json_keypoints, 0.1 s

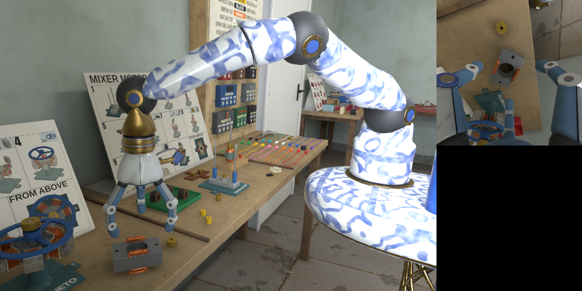R 461 442 103, 0 -1 -100, -70 72 -1, 100, tips 0 -58 147, 50 29 147, -50 29 147. Base. Camera 44 875 412, 48 -84 -25, -87 -50 3
{"arm": {"points": [460.6, 443.5, 222.7, 502.8, 399.4, 103.3, 419.0, 485.3, 102.2], "thumb": [0.0, -58.1, 146.9], "index": [50.2, 28.9, 146.8], "middle": [-50.2, 29.0, 146.8]}, "base": [0.0, 0.0, 0.000]}

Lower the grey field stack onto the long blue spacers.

{"arm": {"points": [457.9, 456.4, 201.4, 504.7, 416.6, 82.1, 414.2, 495.8, 80.7], "thumb": [0.0, -58.2, 146.8], "index": [50.5, 29.1, 146.8], "middle": [-50.5, 29.3, 146.8]}, "base": [-0.1, 0.2, 0.000]}
